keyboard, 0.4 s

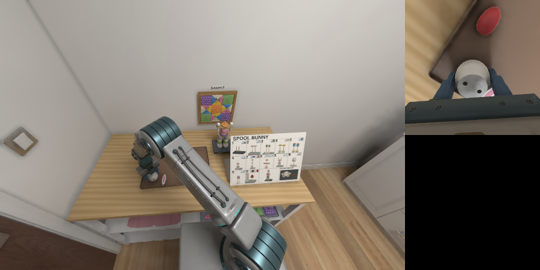R -297 769 441, 1 100 0, 66 0 75, 59. Base. Camera 1562, 0 70 72, 100 0 0

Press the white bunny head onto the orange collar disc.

> d12 r30 w8 x10
